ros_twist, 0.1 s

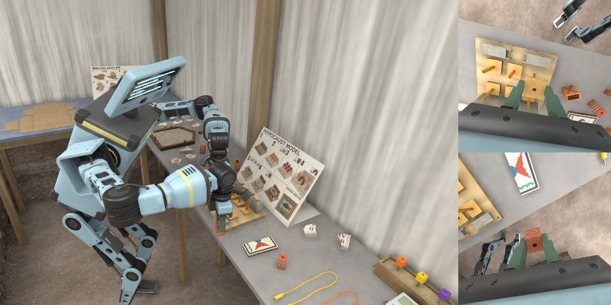R 534 -336 996, 0 0 -100, 32 -95 0, 29. L 492 -48 970, 0 0 -100, -56 83 0, 42. Base. Camera 602 -1155 1738, -5 87 -48, 100 8 4

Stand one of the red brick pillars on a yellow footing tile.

right_twist: {linear: {x: 0.000, y: 0.000, z: 0.000}, angular: {x: 0.00, y: 0.00, z: 0.00}}
right_gripper: {position: 0.022}
left_twist: {linear: {x: 0.000, y: -0.001, z: -0.061}, angular: {x: 0.00, y: 0.00, z: 0.00}}
left_gripper: {position: 0.034}
cmd_vel: {linear: {x: 0.000, y: 0.000}, angular: {z: 0.00}}
